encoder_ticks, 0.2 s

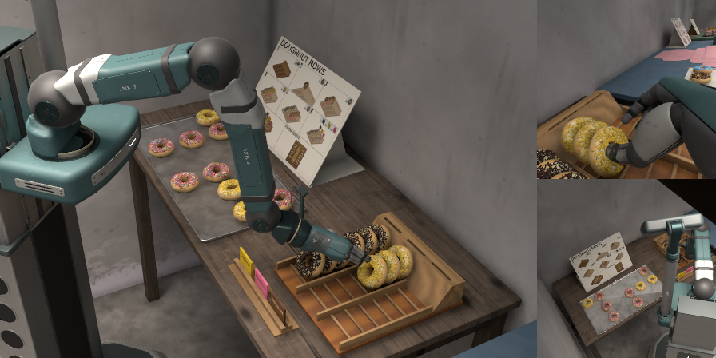R joints -8 65 105 -55 57, 676 127 892, 50 59 -64, 82 -56 13, 21, tips 15 22 124, 15 72 126, 6 44 74. Torso joints 753. Base. Camera 836 -1047 1903, -25 78 -57, 95 31 1
1953,2793,3243,1424,2700,21,15,22,124,15,72,126,6,44,74,753,0,0,2048

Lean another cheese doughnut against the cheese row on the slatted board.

1913,2731,3329,1432,2632,20,15,21,124,15,71,126,6,43,74,753,0,0,2048
